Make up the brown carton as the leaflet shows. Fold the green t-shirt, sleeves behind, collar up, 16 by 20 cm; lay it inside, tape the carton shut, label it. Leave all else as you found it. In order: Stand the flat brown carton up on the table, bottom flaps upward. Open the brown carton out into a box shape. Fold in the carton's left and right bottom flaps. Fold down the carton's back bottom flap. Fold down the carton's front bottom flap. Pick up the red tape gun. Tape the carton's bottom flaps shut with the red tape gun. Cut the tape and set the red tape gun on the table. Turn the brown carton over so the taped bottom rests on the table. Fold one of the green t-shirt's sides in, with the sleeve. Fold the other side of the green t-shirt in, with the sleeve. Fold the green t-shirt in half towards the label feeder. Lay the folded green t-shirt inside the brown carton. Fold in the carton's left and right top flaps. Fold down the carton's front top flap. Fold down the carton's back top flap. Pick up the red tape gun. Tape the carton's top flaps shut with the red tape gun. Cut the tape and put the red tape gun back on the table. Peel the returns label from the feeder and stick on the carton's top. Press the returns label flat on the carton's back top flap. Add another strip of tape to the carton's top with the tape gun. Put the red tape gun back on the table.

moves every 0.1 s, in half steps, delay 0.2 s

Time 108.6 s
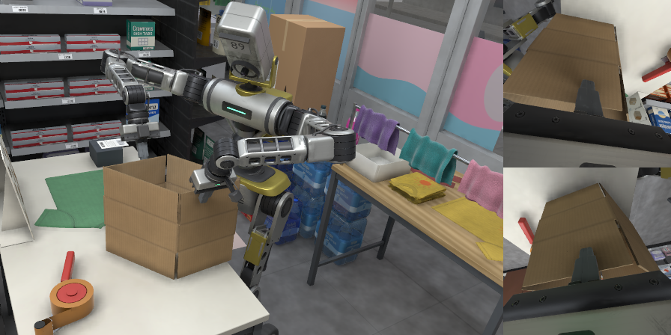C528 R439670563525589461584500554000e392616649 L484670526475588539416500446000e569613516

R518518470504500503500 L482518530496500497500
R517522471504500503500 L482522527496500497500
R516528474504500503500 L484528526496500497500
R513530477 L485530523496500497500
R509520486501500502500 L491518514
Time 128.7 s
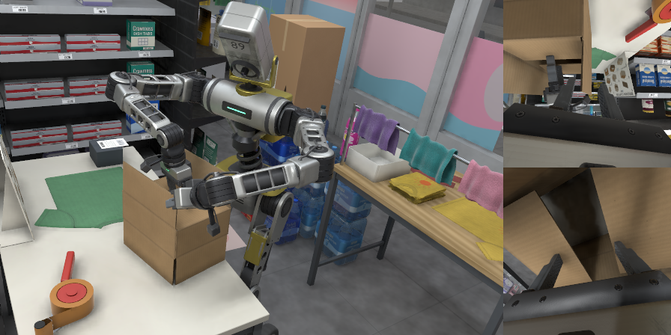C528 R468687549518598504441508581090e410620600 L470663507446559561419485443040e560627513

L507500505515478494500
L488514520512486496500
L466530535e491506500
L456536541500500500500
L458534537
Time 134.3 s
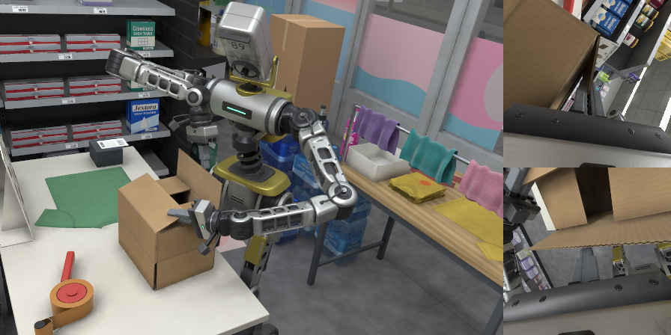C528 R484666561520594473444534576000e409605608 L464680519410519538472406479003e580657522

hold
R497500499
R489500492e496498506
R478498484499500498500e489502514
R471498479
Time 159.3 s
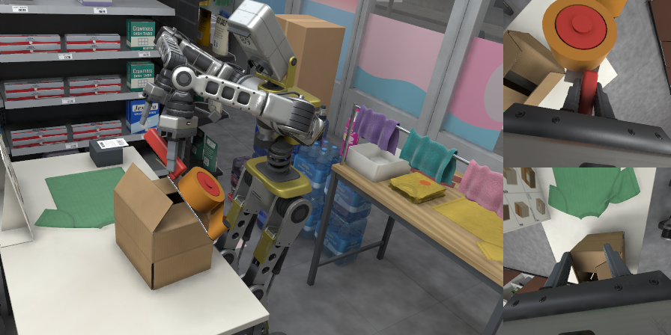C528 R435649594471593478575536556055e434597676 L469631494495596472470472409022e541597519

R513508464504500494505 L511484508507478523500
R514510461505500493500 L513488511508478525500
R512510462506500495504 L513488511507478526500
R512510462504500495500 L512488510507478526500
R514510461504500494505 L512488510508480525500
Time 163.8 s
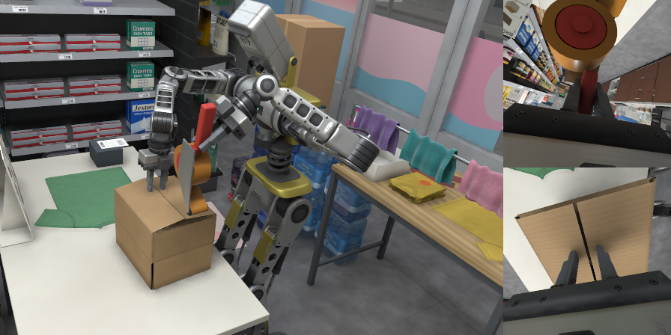C528 R448683553495600496580506560032e447620627 L481617502432564464559517421022e582615514

hold
hold
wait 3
R500506500500500500490
R498506501499500503481
R498506501
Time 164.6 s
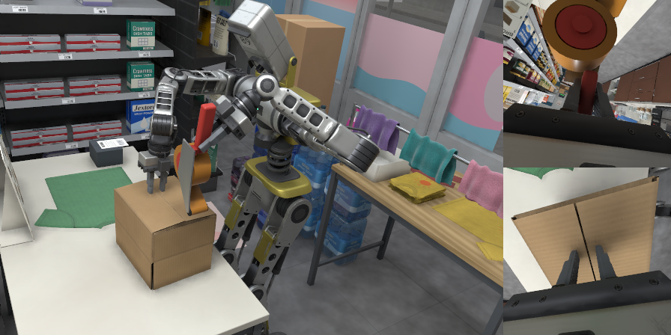C528 R448684553495600497580506560029e447620627 L481617502432564464559517421022e582615514

R497506499499500503489
R497506499497500504500
R497506499496500505500
R495506498488498511500e489484517
R494506496479498520500
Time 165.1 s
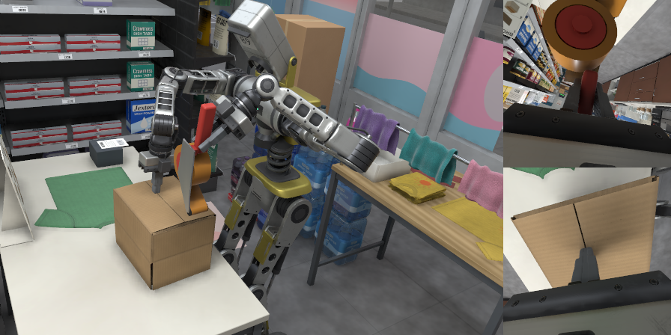C528 R448684553493600495580509560000e446620628 L481617502432564464559517421022e582615514

R494504496473498523500
R494504496473498521500
R495504498474496520500
R497504499476496519500
R497504499478496518500
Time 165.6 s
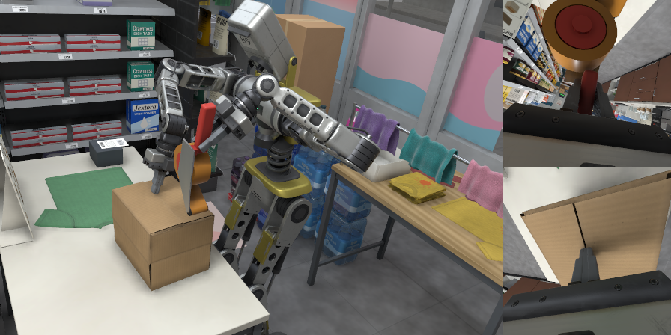C528 R447685552476593473575535556000e442613635 L481617502432564464559517421022e582615514

R495504498478496518500
R495504498477496516500
R497504499479494515500
R497504499480494517500
R497506499481496516500
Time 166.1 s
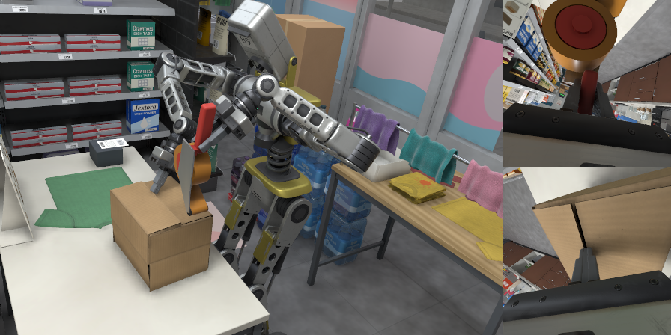C528 R446684552463580453565559549000e440611639 L481617502432564464559517421022e582615514

R497506499481496516500
R498504501481494516500
R498504501483494515500
R497504499485496514500
R497504499490498507500e499508498
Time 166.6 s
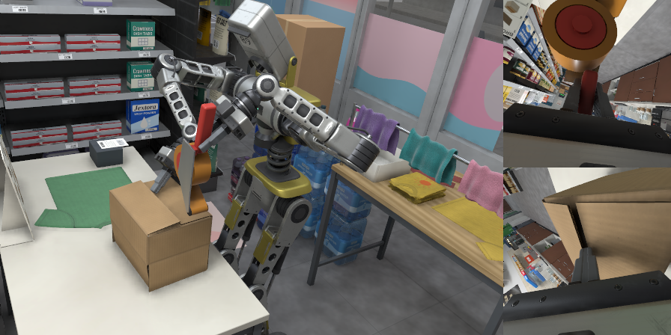C528 R446684552455563437551576539000e438615641 L481617502432564464559517421022e582615514

R497506499496498502500
hold
R498504501
hold
hold
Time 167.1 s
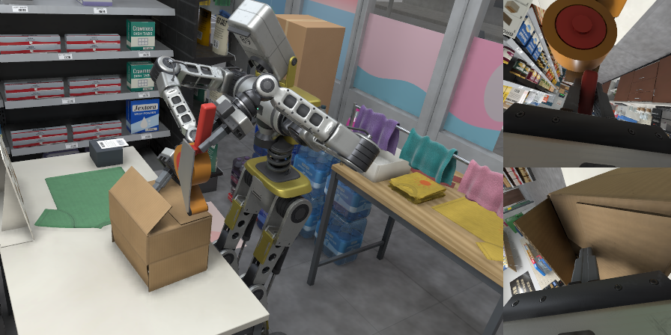C528 R446684552453556432546581535000e438615641 L481617502432564464559517421022e582615514

L500498500
Re488532511
Re479562520
Re479576524
R497504499e483578524
Re490578523
Re497580520 L500496500499500503500
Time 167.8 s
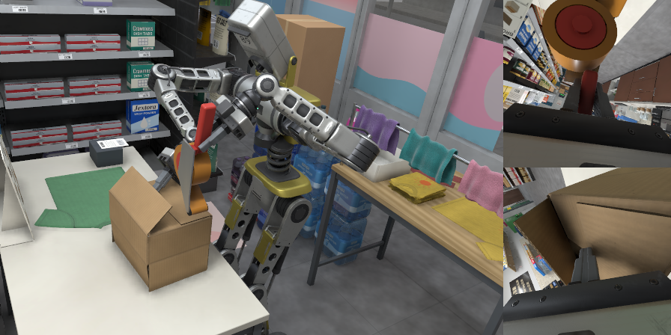C528 R446684552453556432546581535000e433630646 L481617502432564464559517421022e582616514

Re503582519
Re508580516
Re513576516
Re520576512
Re518560509
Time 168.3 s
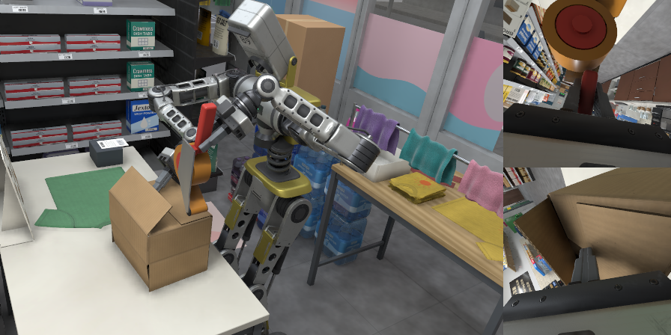C528 R447684552453556432546581535000e434651651 L481617502432563463559517421022e583616514

hold
hold
hold
R515468512500502500500
R531434520500504500500
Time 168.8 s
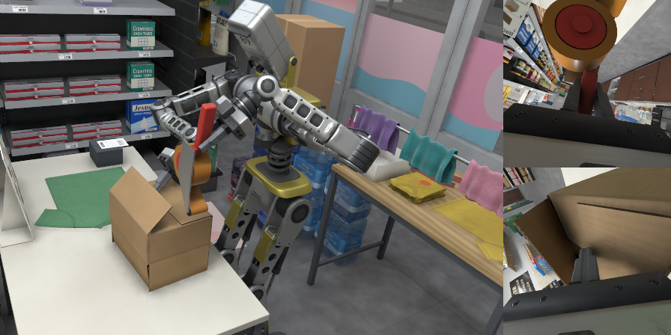C528 R447684552453556432546581535000e436658652 L481617502432563463559517421022e583616514

R524424512
R505428502
R495430498
R493436495
R478460484
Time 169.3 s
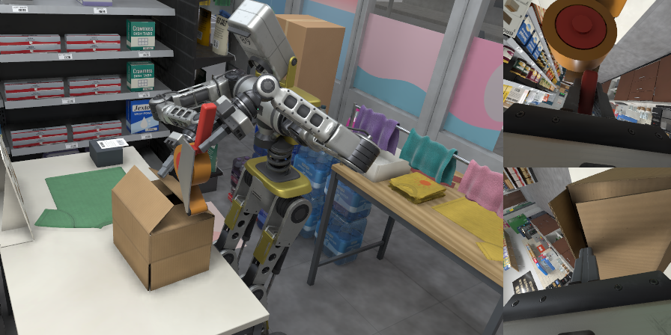C528 R450667554452556433547581534000e435649648 L481617502432563463559517421022e583616514

R461486473
R454498467
R455502469500500500500
R461520473
R469538480
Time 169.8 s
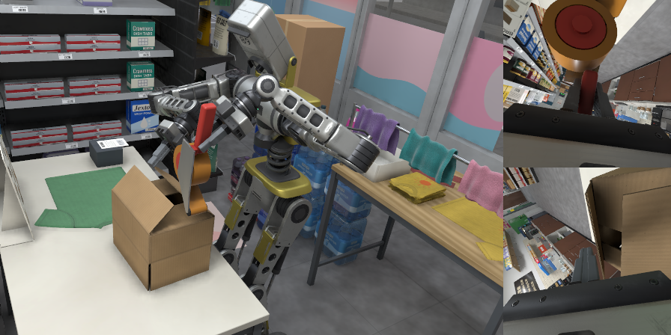C528 R442660548452556433547581535000e435646647 L481617502432563463559517421022e583616514

R486538491
R500528500
R505524506 L501498502
R507524505
R507520505
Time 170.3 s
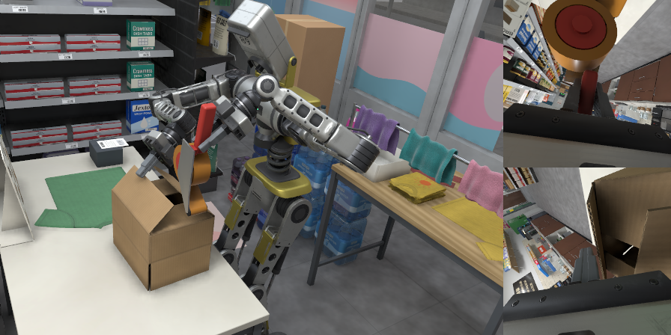C528 R437668545452556433547581535000e435650647 L481617502432563463559517421022e583616514

R508518507
R508516507
R507516505
R507516505
R505516504
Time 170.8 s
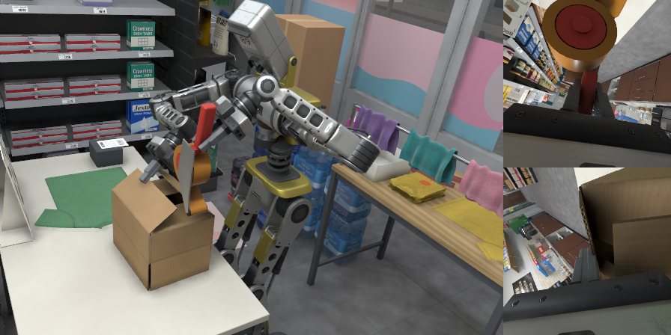C528 R439673546452556433547581534000e436652648 L481617502432563463559517421022e583616514

R505516504
R505518504
R504518503
R504522503
R504524503
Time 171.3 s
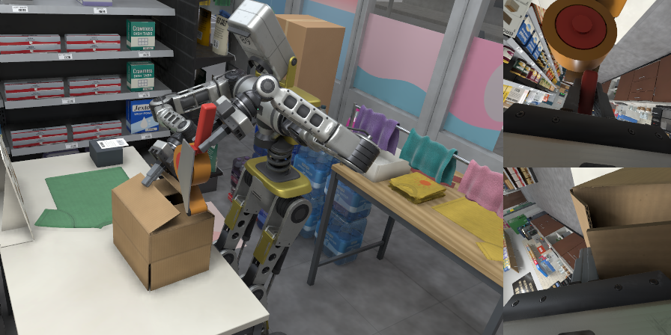C528 R441677547452556433547582534000e436655649 L481617502432563463559517421022e583616514

R505526504
R504524503
R501522502
R501520502
R501520502
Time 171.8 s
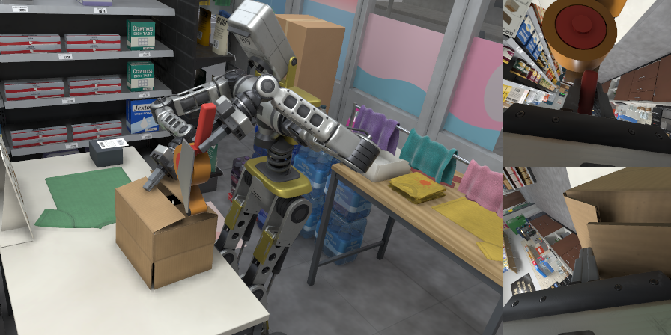C528 R442681548452556433547581535000e437657650 L481617502432563463558517421022e583616514

hold
R500512500
hold
hold
L474500524496500497500
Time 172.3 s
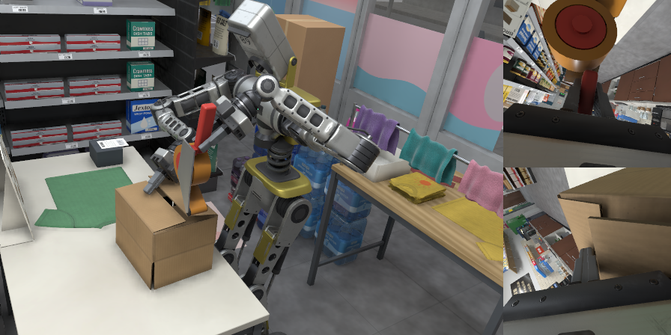C528 R442683548452556433547581535000e437658650 L481617502432563463559517421022e583616514

L449500549493500495500
L436500560493500495500e437446501
L440500558493500495500
L443500556493500495500
L441502555492502493500
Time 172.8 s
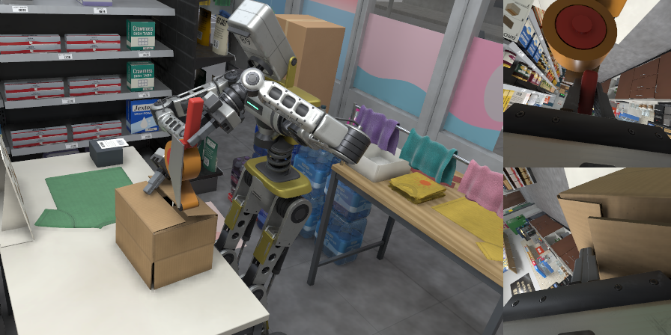C528 R442683548452556433547581535000e437658650 L470618512434564460559511420022e570605513

L439500556492502493500
L442500557493500495500e425456525
L442500557493500495500e426456531
L442500557491502496500
L443504563491502496500
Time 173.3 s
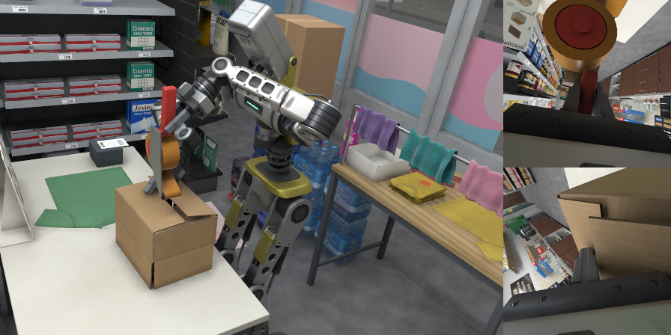C528 R442683548452556433547581535000e437658650 L454619527438565455560501420022e548593519

L446508570493500495500
L448510574493500495500
L448510574494500496500
L450510573494500496500e429482563
L450510573493502495500
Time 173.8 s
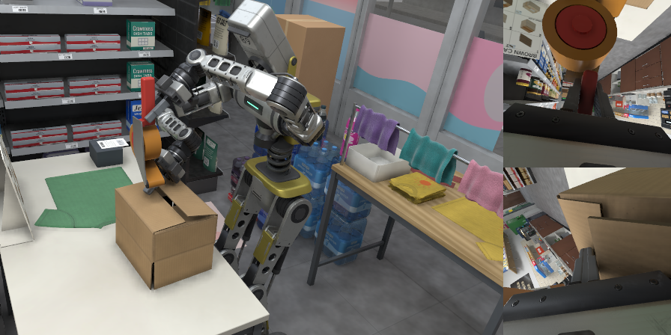C528 R442683548452556433547581535000e437658650 L438621546442564450559491420022e526587532

L448508574493502495500
L448510574493500495500
L448510574494500496500
L452512572494500496500
L463520568494502496500
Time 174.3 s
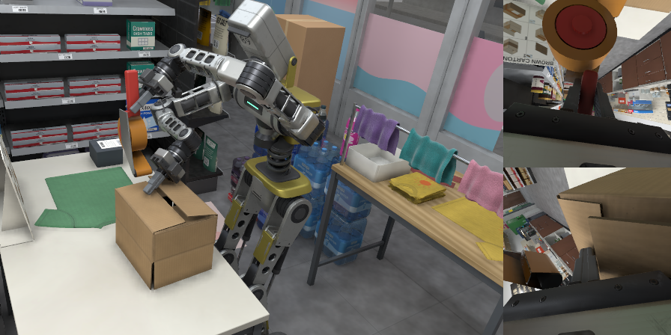C528 R442683548452556433547581535000e437658650 L424624566445564446558482421022e507586551

L476530566495502498500
L483534563496500497500
L483534563496500497500
L483536563496500497500
L485538559497500499500
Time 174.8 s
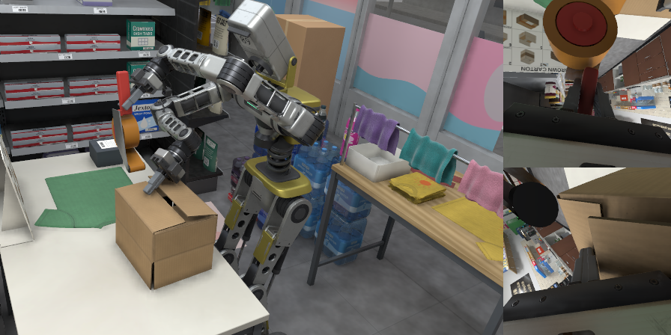C528 R442683548452556433547581535000e437658650 L415632584447563443557477421022e496592569

L499556537497500499500
L514576513
L521586501
L520580499
L513548500e495510498
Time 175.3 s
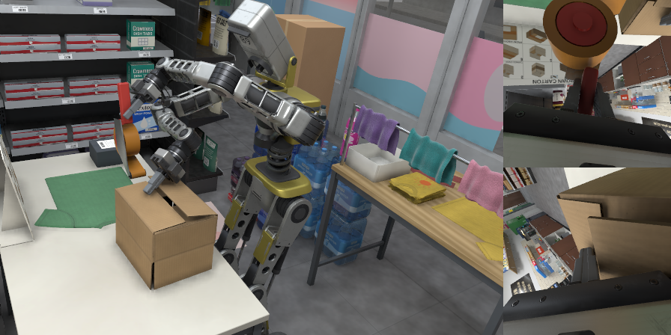C528 R442683548452556433547581535000e437658650 L415648595448562442557474422022e491600575

L504514500
hold
L500498500
L503498496
R500510500 L509494482
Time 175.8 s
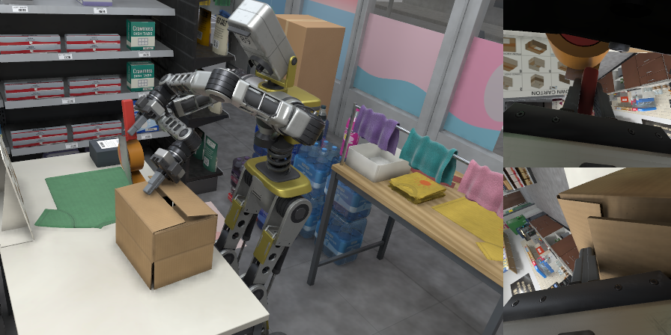C528 R442683548452556433547581535000e437657650 L417657595448562442557474422022e491601575

R500512500 L515490468
L513494473
L507498487
L504498494
L504498494
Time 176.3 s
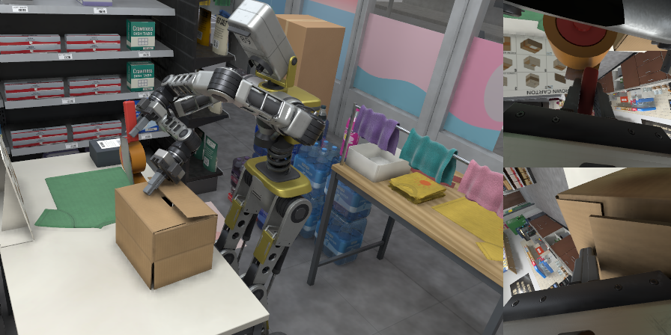C528 R442683548452556433547581535000e437658650 L419656590448562442557474422022e492599569

L504498494
L504498495498500501500
L504498495
L504498494
hold
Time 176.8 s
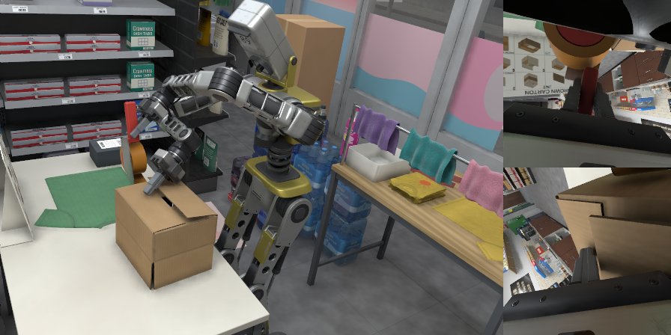C528 R442683548452556433547581535000e437658650 L421656588448562441557474422022e493598568

L502498499
hold
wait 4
L499498498
hold
hold
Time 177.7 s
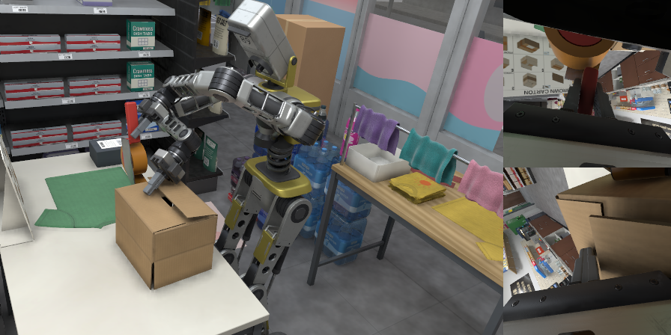C528 R442683548452556433547581535000e437658650 L421656587448562441557474422022e493598567

hold
hold
L503500496
L504500494
L504498494
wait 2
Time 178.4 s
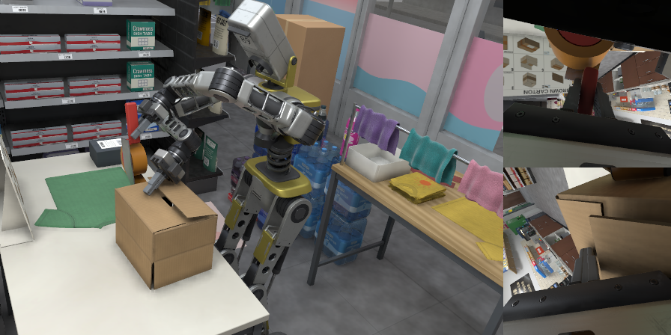C528 R442683548452556433547581535000e437658650 L421656587447562442557476422022e494598566

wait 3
L503498496
L504498494
L504494494
L504488495
L503486496
L503486496
